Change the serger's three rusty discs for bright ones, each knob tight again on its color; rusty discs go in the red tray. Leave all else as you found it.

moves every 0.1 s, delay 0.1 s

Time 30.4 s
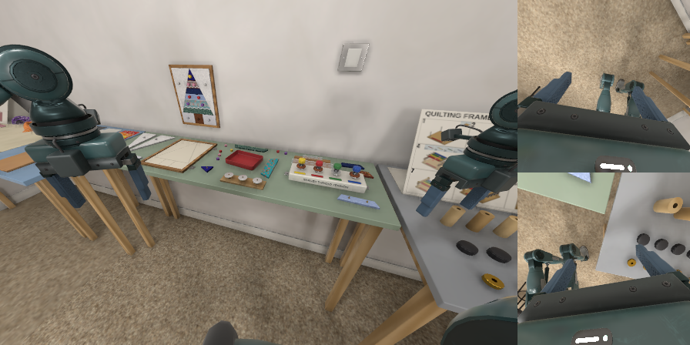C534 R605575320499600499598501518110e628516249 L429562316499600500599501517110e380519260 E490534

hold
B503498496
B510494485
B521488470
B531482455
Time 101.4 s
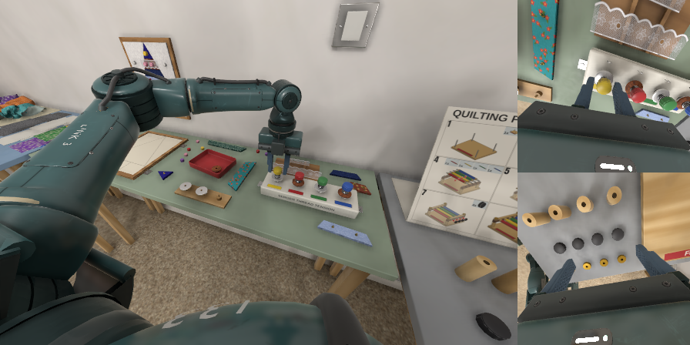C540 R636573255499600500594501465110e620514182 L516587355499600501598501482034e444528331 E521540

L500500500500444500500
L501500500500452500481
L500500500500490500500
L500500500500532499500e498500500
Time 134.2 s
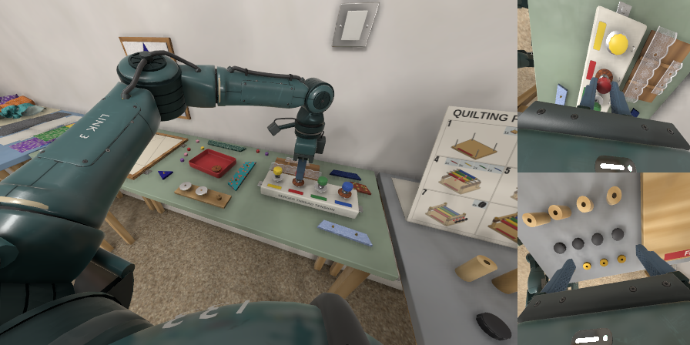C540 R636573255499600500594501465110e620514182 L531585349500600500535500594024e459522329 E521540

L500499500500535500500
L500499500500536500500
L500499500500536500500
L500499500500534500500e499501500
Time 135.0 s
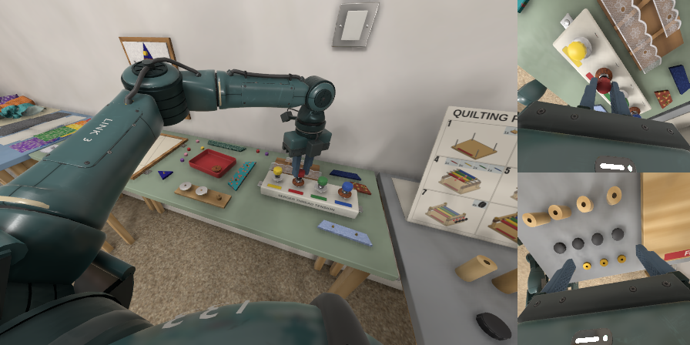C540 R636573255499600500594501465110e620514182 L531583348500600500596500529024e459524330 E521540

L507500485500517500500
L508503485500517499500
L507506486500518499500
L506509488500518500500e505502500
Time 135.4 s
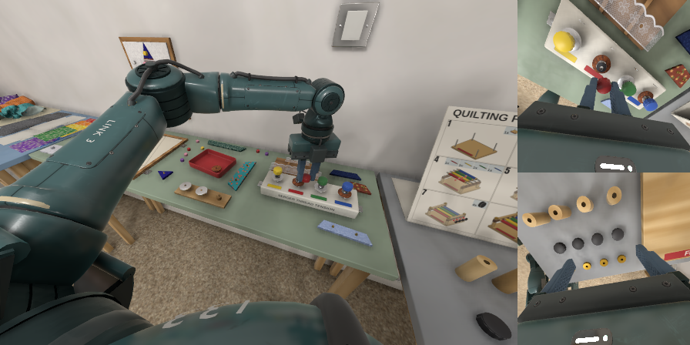C540 R636573255499600500594501465110e620514182 L534584342500600500600500503024e460525330 E521540

L505512490500518500500
L503515493500517500500
L501518497500517500500
L500519499500517500500
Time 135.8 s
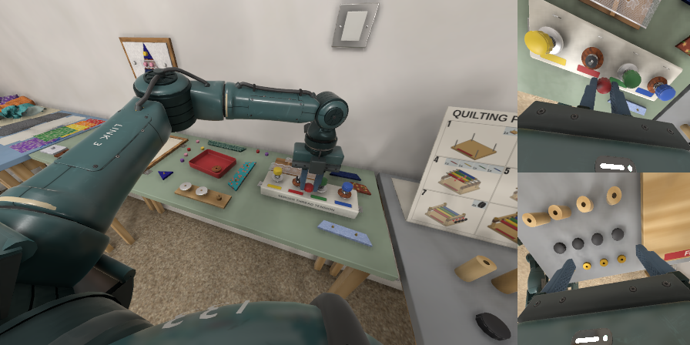C540 R637573255499600500594501465110e620514182 L536590338500600500597500477024e461528330 E521540

L500514500500511500500
L500508500500503500510
hold
hold
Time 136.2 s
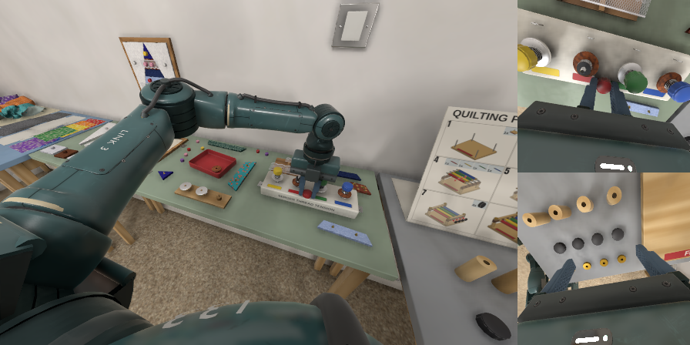C540 R636573255499600500594501465110e620514182 L536595338500600500593500464029e462531331 E521540

hold
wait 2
L500497500
L500494500
L500490500
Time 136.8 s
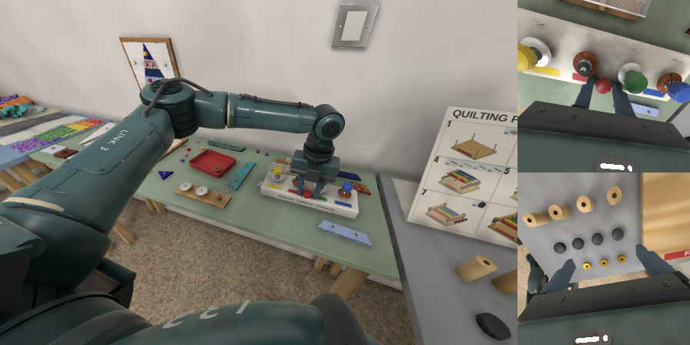C540 R636573255499600500594501465110e620514182 L536595338500600500594500465034e462531331 E521540

L499486502500500500493
L497479508
L493474515e495487498
L489484522e492491499
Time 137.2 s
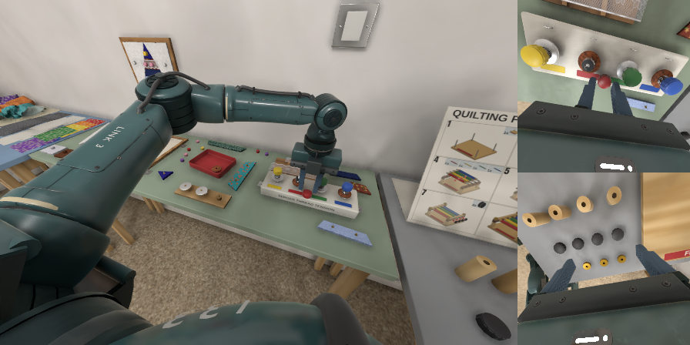C540 R636573255499600500594501465110e620514182 L535588340500600500594500465027e461529330 E521540

L487499526
L491512518
L497517506
L500514500
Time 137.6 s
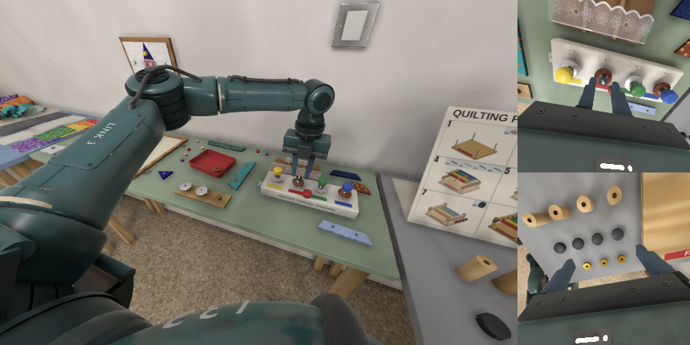C540 R636573255499600500594501465110e620514182 L531586349500600500594500465027e458528331 E521540

L500508500
hold
hold
L500500500500500500482
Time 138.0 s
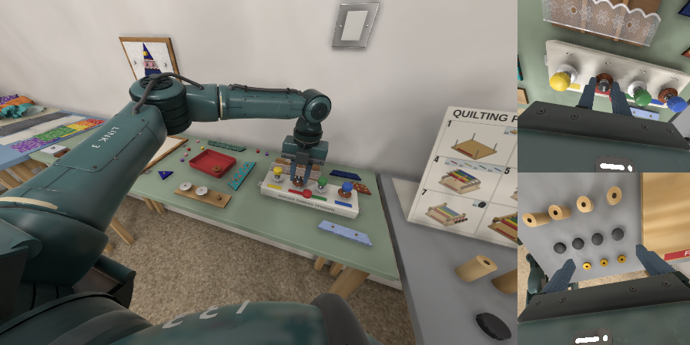C540 R636573255499600500594501465110e620514182 L531590349500600500594500465027e458530331 E521540

hold
hold
hold
hold
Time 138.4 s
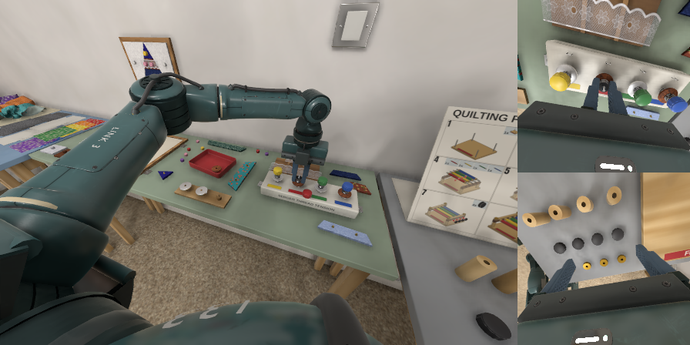C540 R636573255499600500594501465110e620514182 L531590349500600500594500465017e458530331 E521540

hold
L500496500
L500492500
L500485500
L498481499
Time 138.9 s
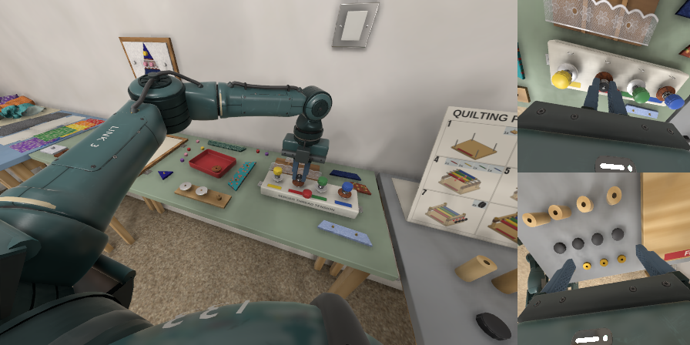C540 R636573255499600500594501465110e620514182 L531588349500600500594500465017e458529331 E521540

L487486495
L476497490
L475511489e473500501
L481521492500500500500e480504501
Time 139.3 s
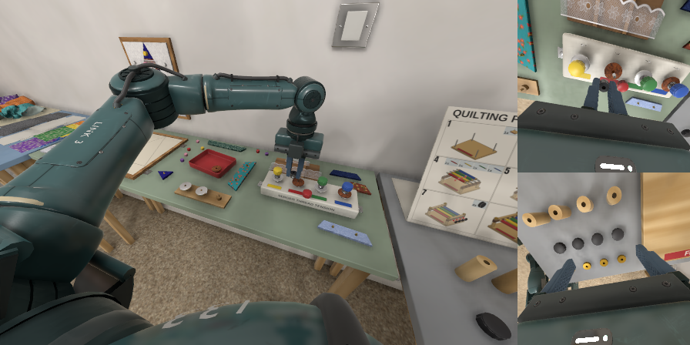C540 R637573255499600500594501465110e620514182 L525584346500600500594500465017e452527331 E521540

L490524495
L496521498
L500514500
L500508500500500500510
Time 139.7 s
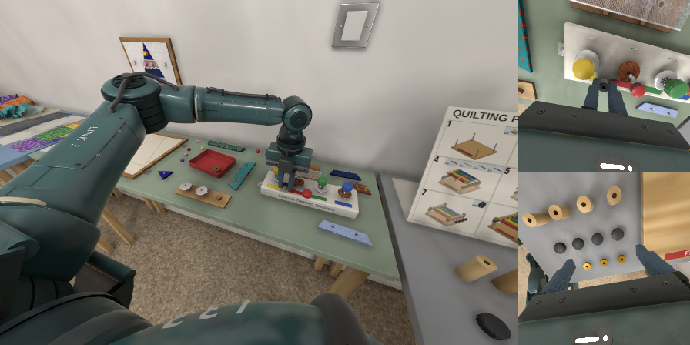C540 R636573255499600500594501465110e620514182 L521593344500600500594500465017e447530331 E521540

L500503500
hold
hold
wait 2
L500498500
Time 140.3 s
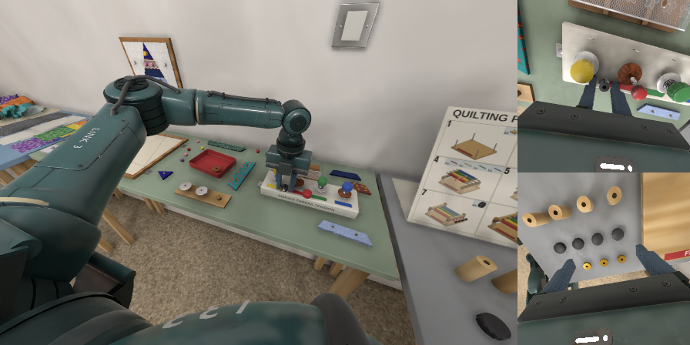C540 R636573255499600500594501465110e620514182 L521595344500600500594500465027e447531332 E521540

L500495500
L500490500
L500485500500500500520
L501478501
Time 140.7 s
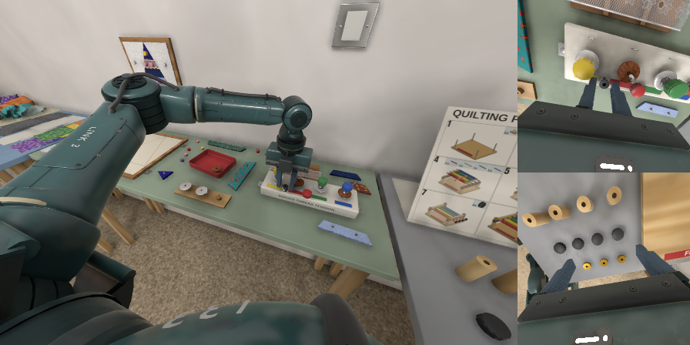C540 R636573255499600500594501465110e620514182 L521592344500600500594500465027e447530331 E521540

L504474502
L513476505
L521484508
L523502509
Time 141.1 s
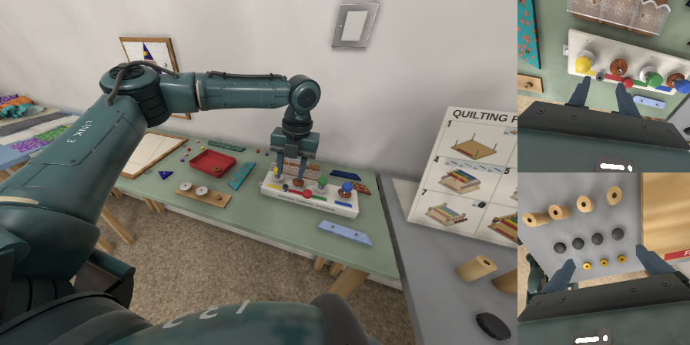C540 R637573255499600500594501465110e620514182 L524582346500600500594500465047e449526331 E521540

L520520508e522508500
L512527505
L504523502
L500516501
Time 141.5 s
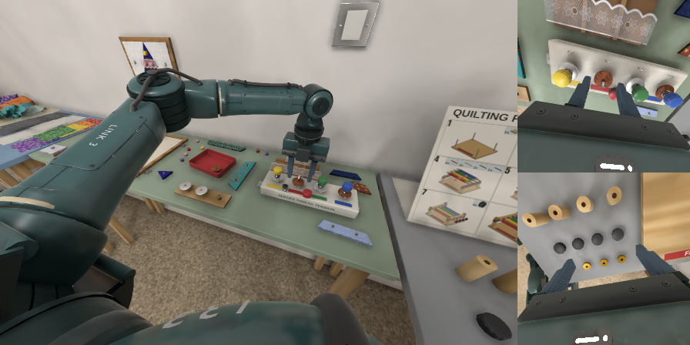C540 R636573255499600500594501465110e620514182 L531589348500600500594500465047e458528331 E521540

L500509500
hold
hold
hold
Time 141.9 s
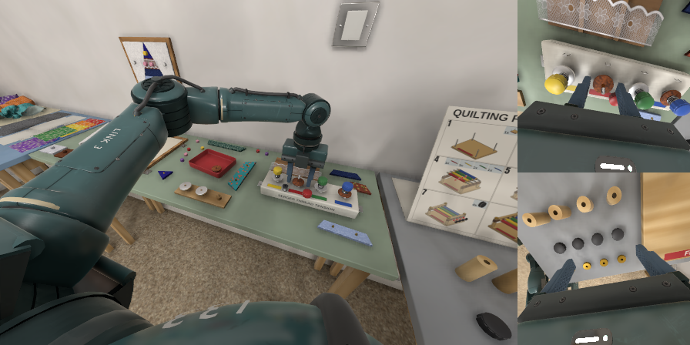C540 R636573255499600500594501465110e620514182 L531592348500600500594500465047e458531331 E521540

L500500501500500500479
hold
L500500500
hold
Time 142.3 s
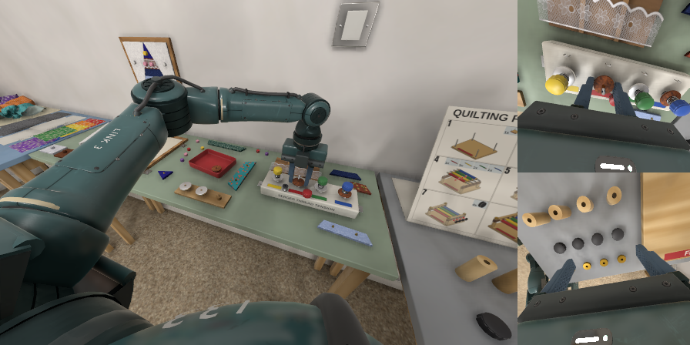C540 R636573255499600500594501465110e620514182 L531592349500600500594500465035e458531331 E521540

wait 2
L500495500500501500500
L500489500500502500500
L500481500
L497477501500502500500
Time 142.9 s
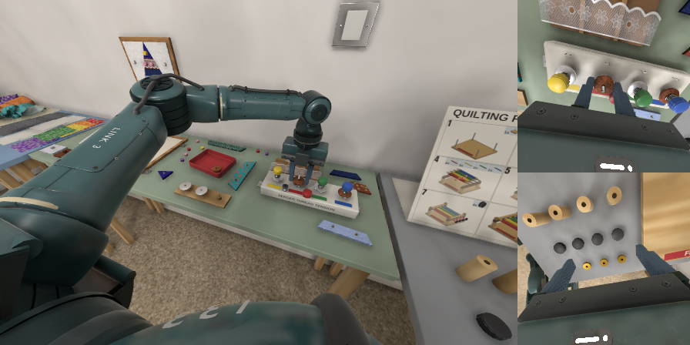C540 R636573255499600500594501465110e620514182 L531590349500600500593500463035e458530331 E521540

L482479508e484488499
L466486515500502500500e470491500
L457493519500502500500
L454498520500502501500
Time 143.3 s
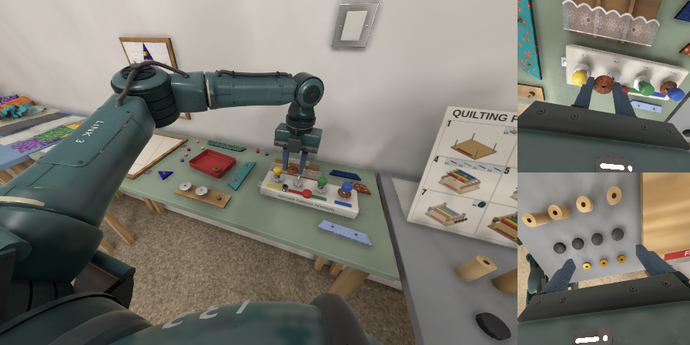C540 R636573255499600500594501465110e620514182 L524582352500600500592500461035e451526331 E521540

L454499520500502501500
L454500520500502500500
L454502520500502500500e466503494
L454503520500502500500e467502492
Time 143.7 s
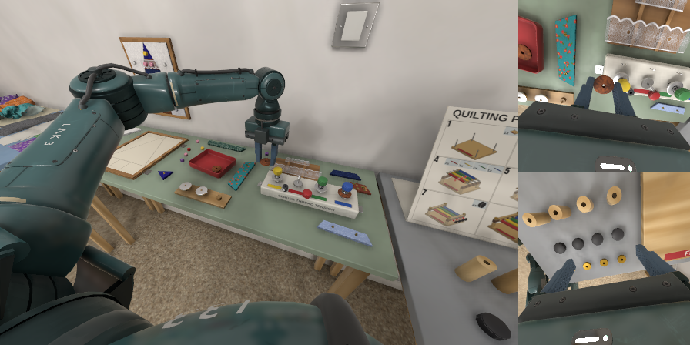C540 R636573255499600500594501465110e620514182 L504581361500600500591500458035e435528330 E521540

L455503520500502500500e471503492
L454503521500502501500e474504492
L454504521501502501500
L454505520501502500500
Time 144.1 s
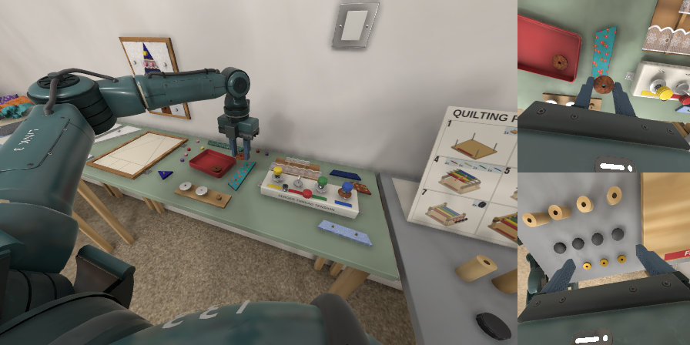C540 R636573255499600500594501465110e620514182 L484582369500600500589500455035e422529326 E521540

L454507520500502500500
L454508520
L455510520500502501500e486504493
L457512519
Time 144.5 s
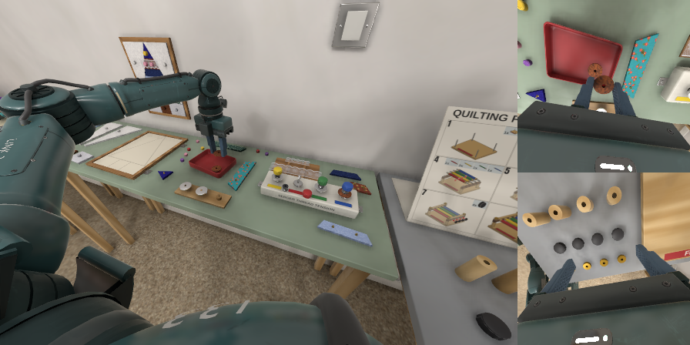C540 R636573255499600500594501465110e620514182 L464585378500600500588500453035e413532323 E521540

L467515515501502500500
L476518510500502500500
L488514505
L496509502
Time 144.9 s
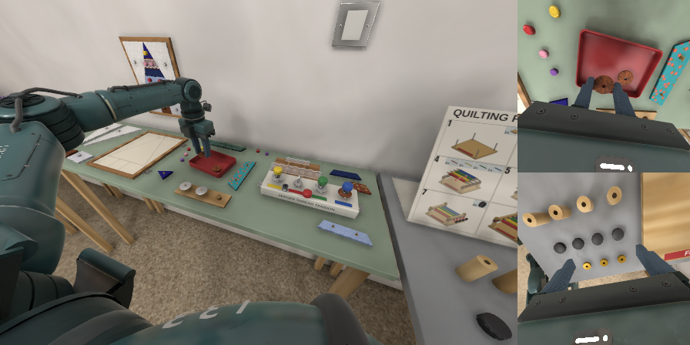C540 R637573255499600500594501465110e620514182 L450591384500600500587500450035e409535321 E521540

hold
L501501500
hold
hold
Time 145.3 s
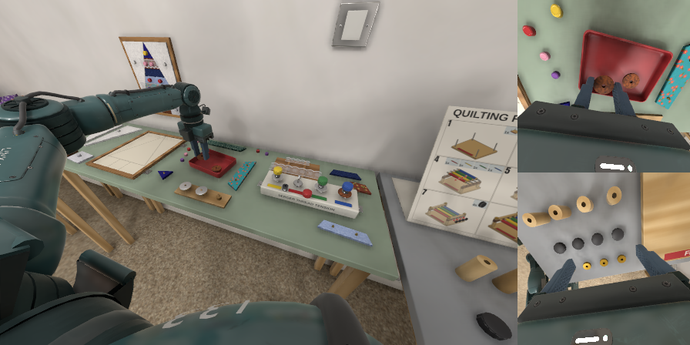C540 R637573255499600500594501465110e620514182 L449594385500600500586500450035e409536321 E521540

L500505499
L500510499
L500516500
L500520500
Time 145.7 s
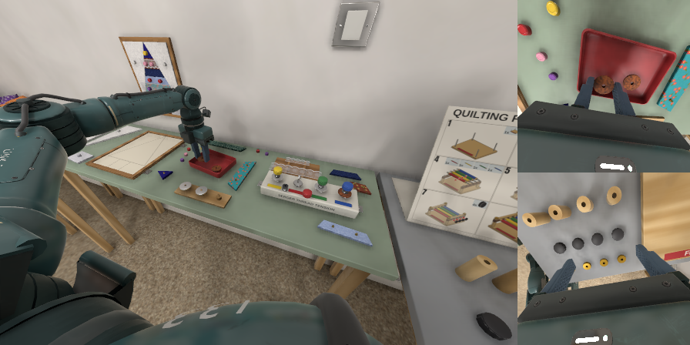C540 R636573255499600500594501465110e620514182 L449597385500600500586500450035e409537321 E521540

L500516500
L500509500501500500510
L500503500501500500507
L500501500500500500500
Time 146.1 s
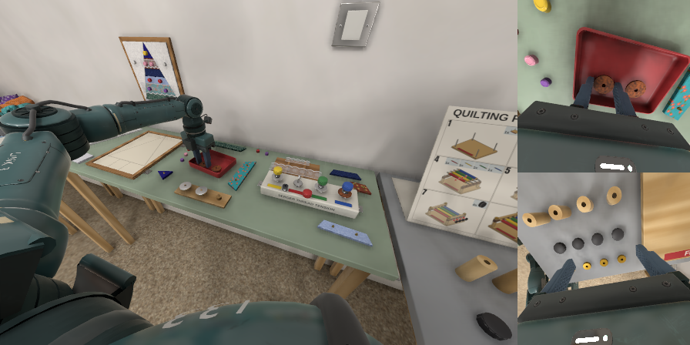C540 R636573255499600500594501465110e620514182 L449602385500600501586501450041e409539321 E521540

hold
hold
hold
L500496500500499500500
L500491500500498500500
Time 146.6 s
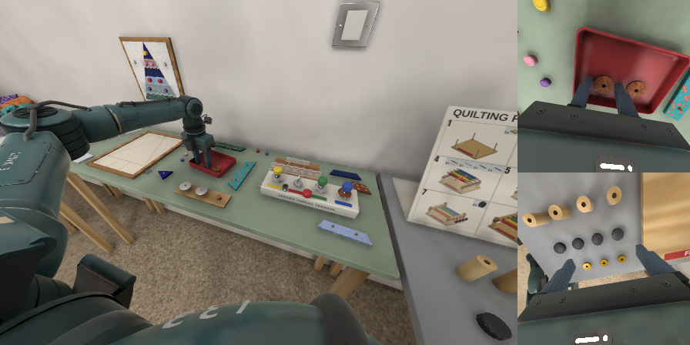C540 R636573255499600500594501465110e620514182 L449602385500600500587500450042e409539321 E521540

L500484500500497500500
L501480498500497500504e499489498
L503480487500497500500
L505482474500497500500
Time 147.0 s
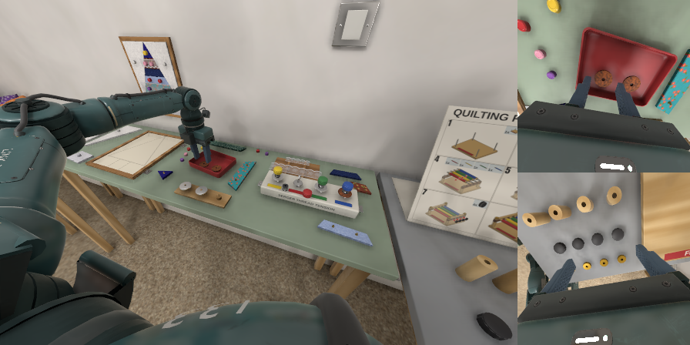C540 R636573255499600500594501465110e620514182 L449595384500600501589501454046e408536321 E521540

L507487465500497500500
L509492460
L509496457499498500500
L509498457499497500500
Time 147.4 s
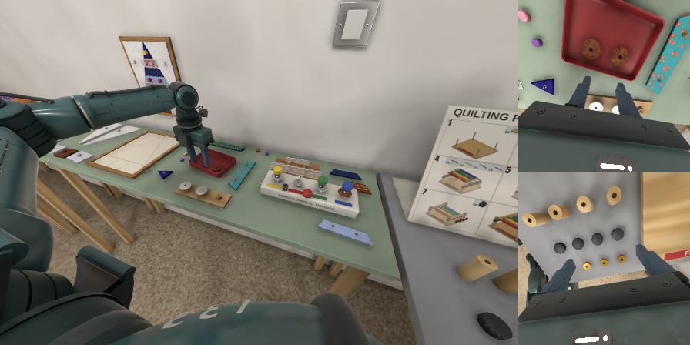C540 R636573255499600500594501465110e620514182 L452590368500600501590501457046e400535315 E521540

L509500458499497500500
L508503459499497500500
L507506466500497500500
L505507475500497499500e494499493
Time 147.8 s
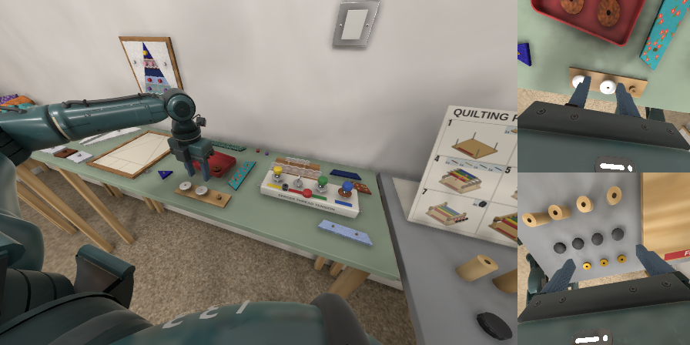C540 R637573255499600500594501465110e620514182 L456591351499600501592501461046e394536309 E521540

L503507487499497499500e496499496
L501506496499497500500
L500505500
hold
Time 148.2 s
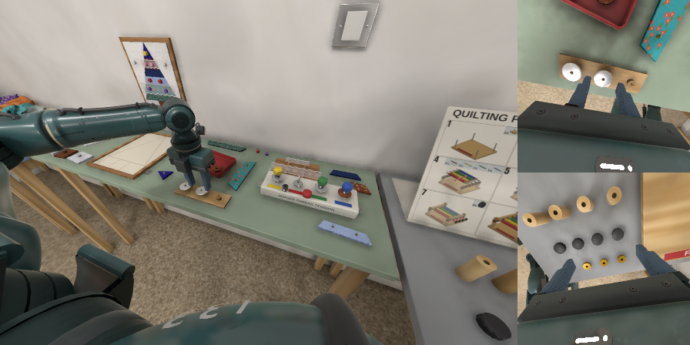C540 R637573255499600500594501465110e620514182 L457594346500600501594501465046e392537307 E521540

hold
hold
L500503500
L499507500
L499511500
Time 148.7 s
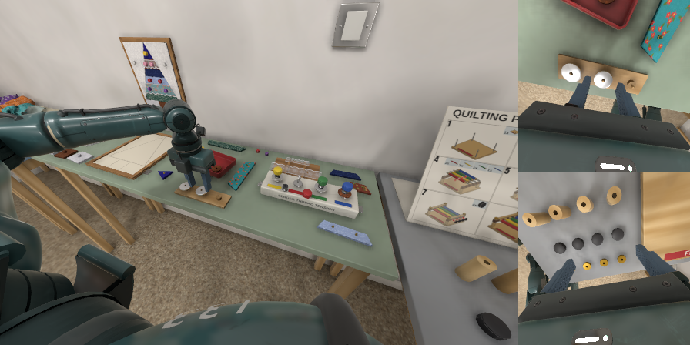C540 R636573255499600500594501465110e620514182 L457595346499600500594501465046e392537307 E521540

L500513500
L500510500
L500506500
hold
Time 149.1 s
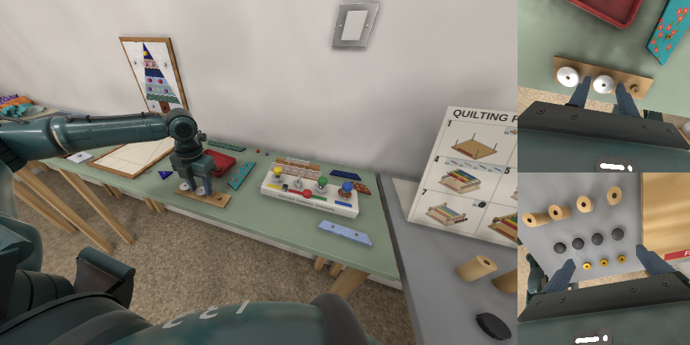C540 R636573255499600500594501465110e620514182 L457600346499600500594501465046e392538308 E521540

hold
L500500500500500500479
hold
hold
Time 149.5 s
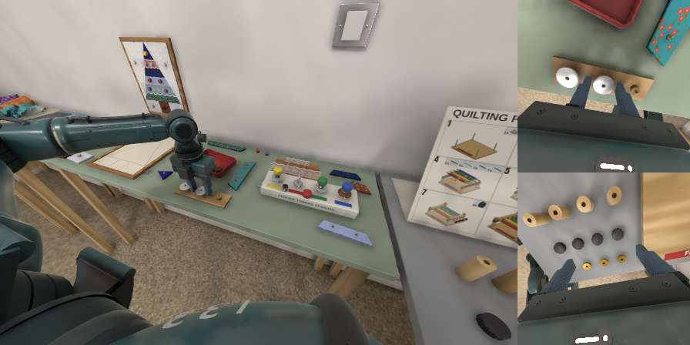C540 R636573255499600500594501465110e620514182 L457600346499600500594501465040e392538308 E521540

hold
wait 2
L500498500
L500495500
L500491500
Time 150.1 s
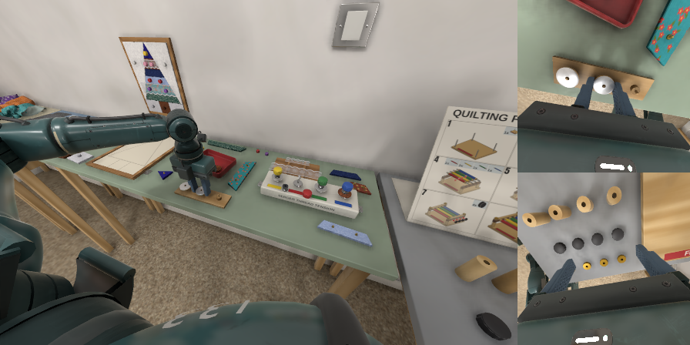C540 R636573255499600500594501465110e620514182 L457600346499600500594501465035e392538308 E521540

L501488500
L508483500
L517478501
L530478501
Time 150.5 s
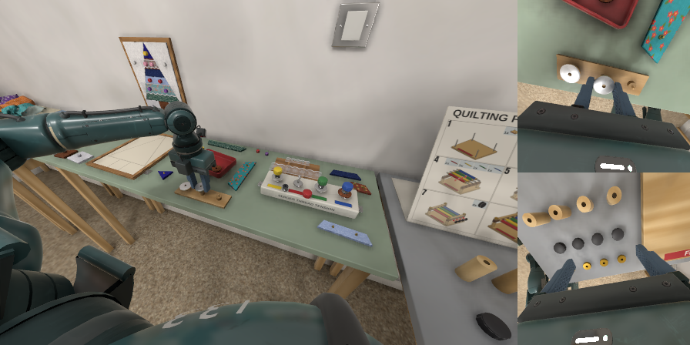C540 R637573255499600500594501465110e620514182 L458595346500600500594501465035e393537308 E521540

L542481501e530483524
L547486501
L548489502
L549492502
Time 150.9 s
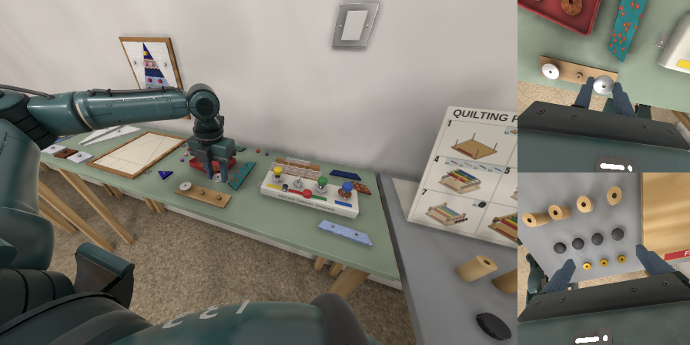C540 R636573255499600500594501465110e620514182 L474586346499600501594501465035e405531317 E521540

L549493502
L550494501
L549496501e544492514
L549497501e545493511
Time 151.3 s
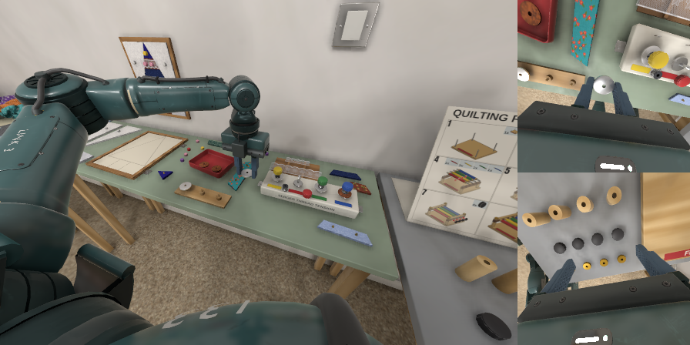C540 R636573255499600500594501465110e620514182 L495583347499600500594501465035e423528327 E521540

L549497501500500499500e545495508
L550499501
L548499502
L543500502
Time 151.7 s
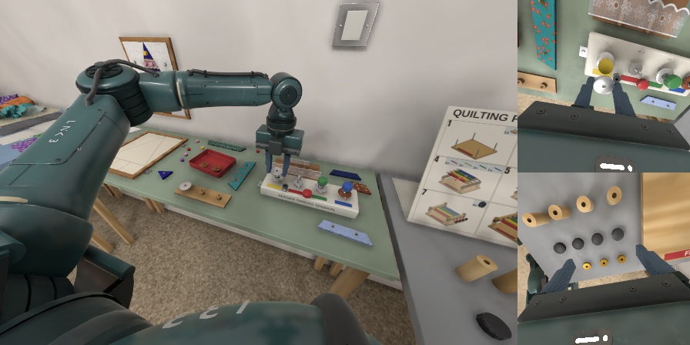C540 R636573255499600500594501465110e620514182 L517582348499600500594501465035e444526330 E521540

L534501501
L518505501
L506508501
L500507501
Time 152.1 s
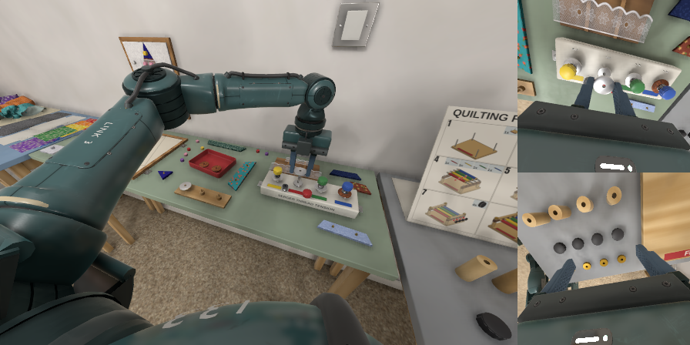C540 R636573255499600500594501465110e620514182 L531583348499600500594501465035e458527330 E521540

hold
L499501500
hold
hold
hold
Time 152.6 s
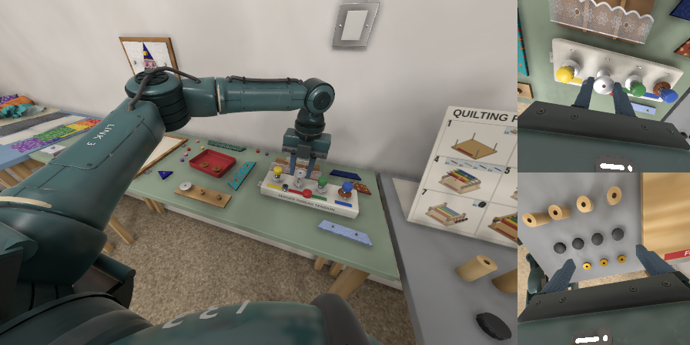C540 R636573255499600500594501465110e620514182 L531585348500600500594500465035e458528331 E521540

hold
L500502501
L500503501
L500504501
L500504501
L500505501
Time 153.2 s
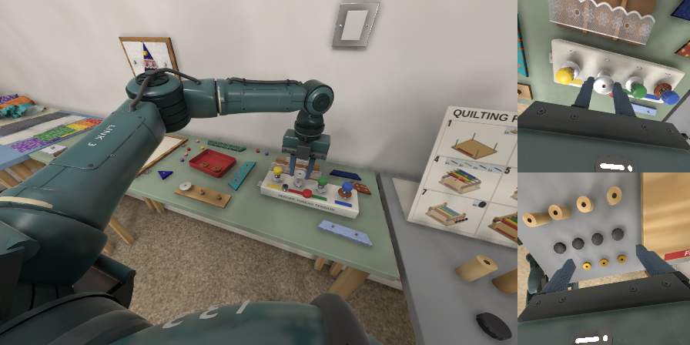C540 R636573255499600500594501465110e620514182 L531586348500600500594500465035e458529331 E521540

L500504500
hold
hold
L500500500
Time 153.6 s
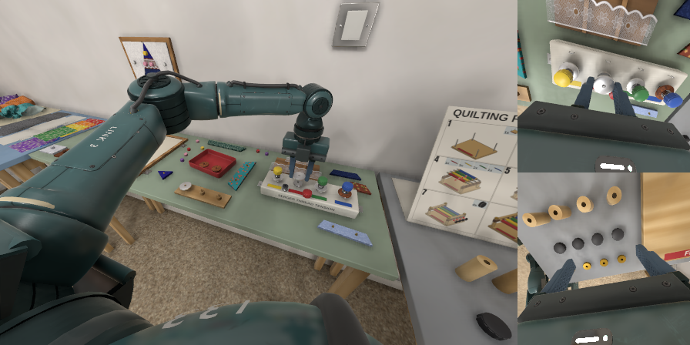C540 R636573255499600500594501465110e620514182 L531587349500600500594500465035e458529331 E521540

hold
L500502500
L500504500
L500508500e500500500
L500512500
L500512500
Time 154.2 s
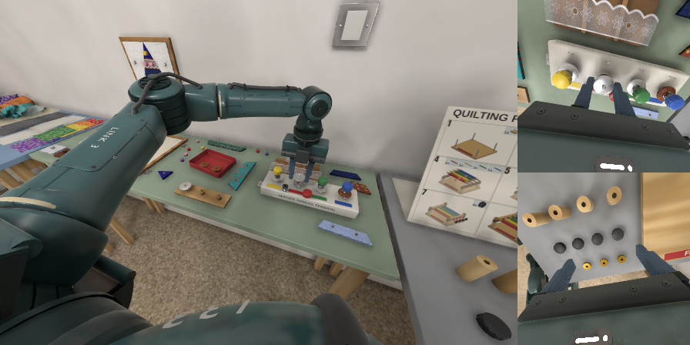C540 R637573255499600500594501465110e620514182 L531589349500600500594500465035e458530331 E521540

L500509500
L500504500500500500511
hold
hold
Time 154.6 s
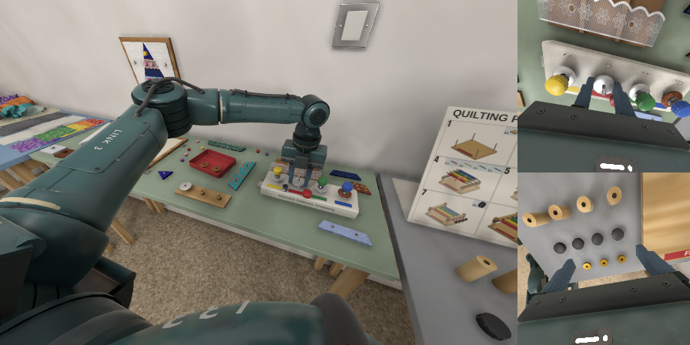C540 R636573255499600500594501465110e620514182 L531593349500600500594500465037e458531331 E521540

hold
L500497500
L500491500
L498482499500500500481
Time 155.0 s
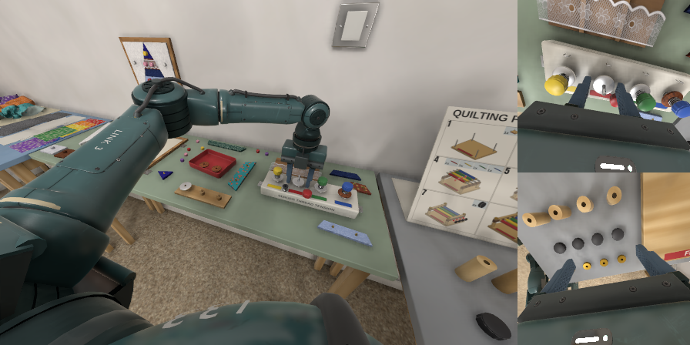C540 R636573255499600500594501465110e620514182 L531593349500600500594500465046e458531331 E521540

L495472498
L487473495
L475484489
L473502489e472497500
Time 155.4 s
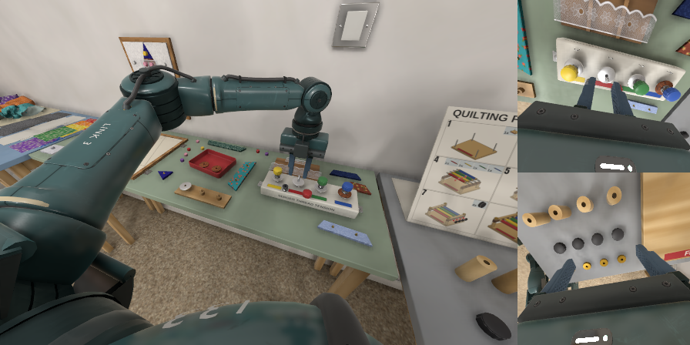C540 R636573255499600500594501465110e620514182 L528583347500600501594500465027e455527331 E521540

L483517493e483504501
L494521497e493506501
L498515499e499505501
L500507500
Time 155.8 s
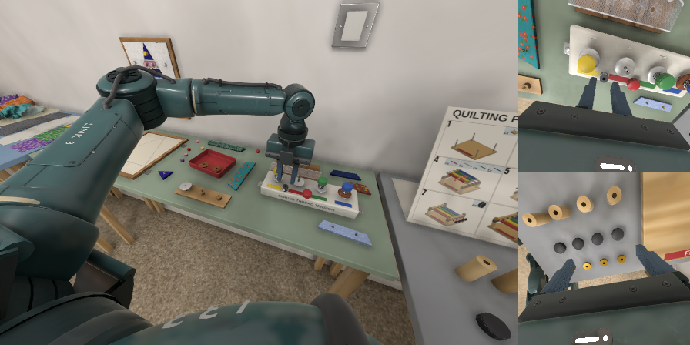C540 R636573255499600500594501465110e620514182 L521587344500600500594500465027e447528331 E521540

L500503500
hold
L500501500
hold
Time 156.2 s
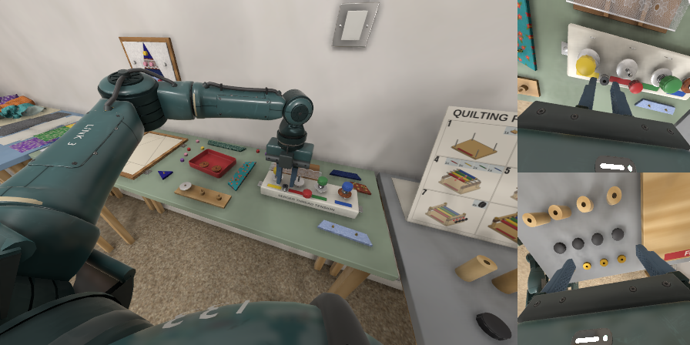C540 R636573255499600500594501465110e620514182 L520589344500600500594500465027e447528331 E521540

hold
hold
L500502500
L501506500
L501510500
